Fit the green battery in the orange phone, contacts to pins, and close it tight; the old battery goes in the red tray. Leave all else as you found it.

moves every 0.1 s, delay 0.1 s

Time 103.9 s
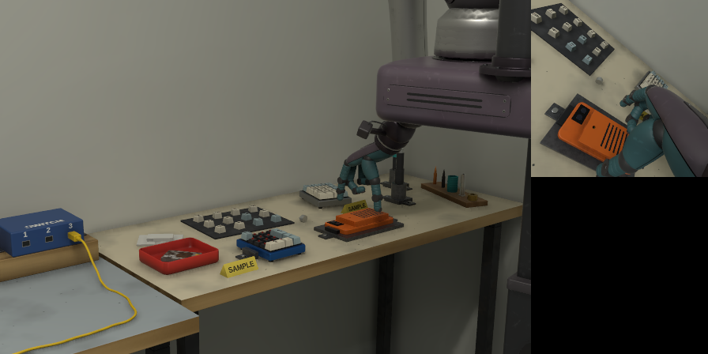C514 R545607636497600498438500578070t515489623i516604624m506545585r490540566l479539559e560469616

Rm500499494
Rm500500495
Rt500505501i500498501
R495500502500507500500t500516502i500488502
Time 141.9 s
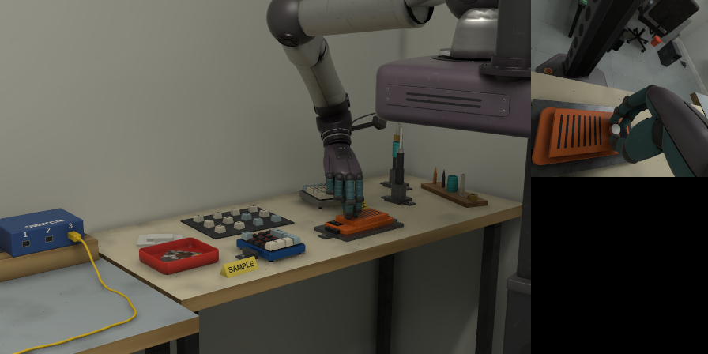C514 R540611632500600500515500401019t513531623i524564625m505565625r490542557l478541551e509511590

Ri499503501m501502501r500500505l500499504
Rr500499505l500499503
R501499499500490500500i500499500r500499505l500499504e495506492
R500499499500473500500r500498503l501499504
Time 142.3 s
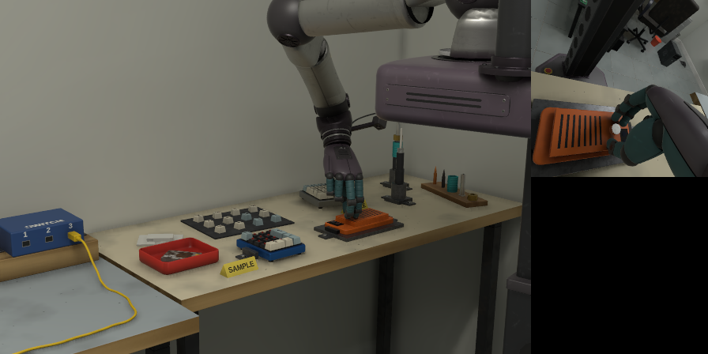C514 R540611632500600500516500401025t514527624i523567626m506567625r490541563l478540556e509511590

R500499499500454500500r500500502
R499499499500438500500e471511452
R499499499500428499500
R499499499500423499500e467510427
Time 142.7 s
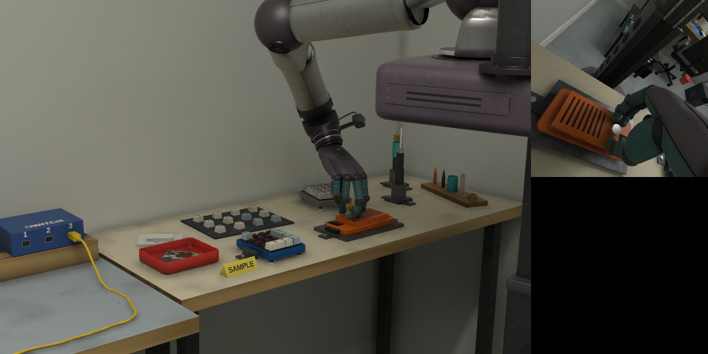C514 R540612632499600500560501420025t514527624i524567625m506567626r490540566l479539559e504514582

R500498498501421499500
R500498499501420499500
R501498499501421499500e481494432
R501498499501422499500
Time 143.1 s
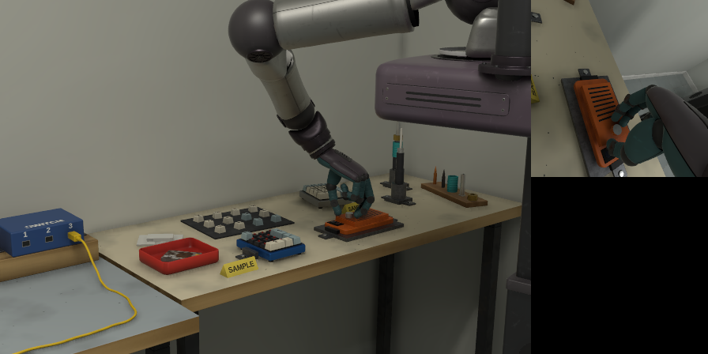C514 R539612632499600500600501494025t514527624i524567625m506567626r490540566l479539559e494515559

R502498498501429498500
R503498498501441498500
R504499498501453498500
R506499498501460498500
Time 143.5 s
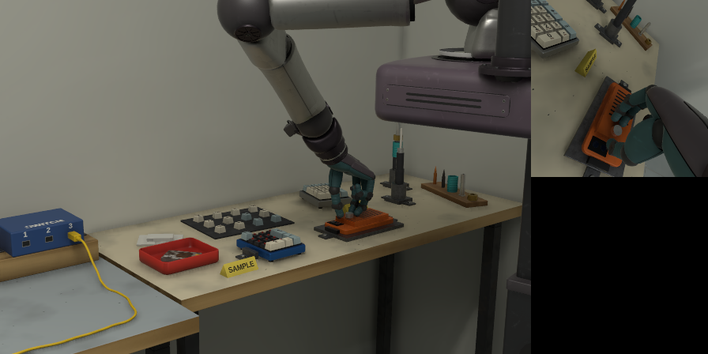C514 R539612631499600499577501564025t514527624i524567625m506567626r490540566l479539559e490507549

R506498499501461499500e547416606
R503497500501457499500m500501500e562431608
R498497502501452501500
R495497502501447502500
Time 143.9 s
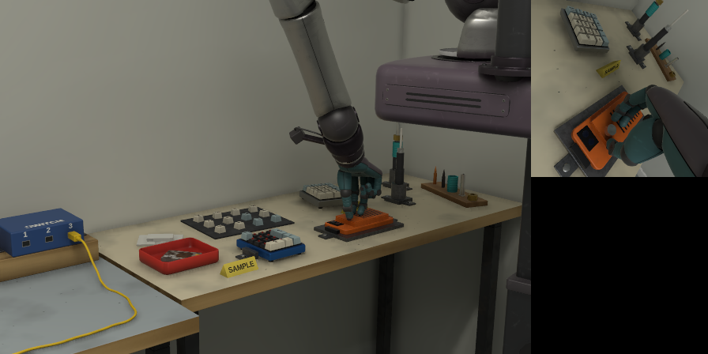C514 R542612631502600499536500593025t514527624i524567625m506567625r490540566l479539559e506479584

R496498500500441503500
R498500499499436502500
R500500498499432502500e550504544
R501500498499430502500
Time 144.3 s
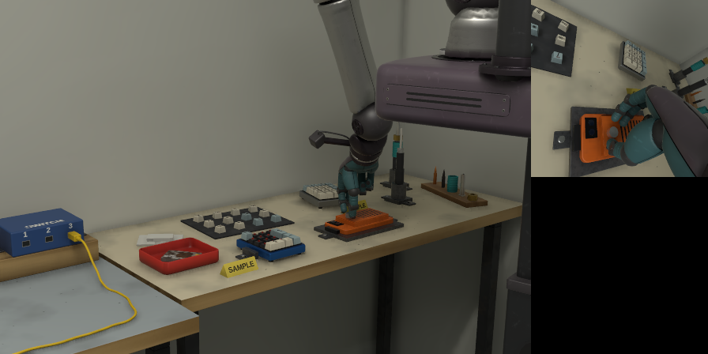C514 R540611632501600501470500595025t514527624i524567625m506568625r490540566l479539559e524477601

R503500498499427501500e536511528
R504501498499424500500
R505501498499422500500e515518514
R506501498499421499500e502525507
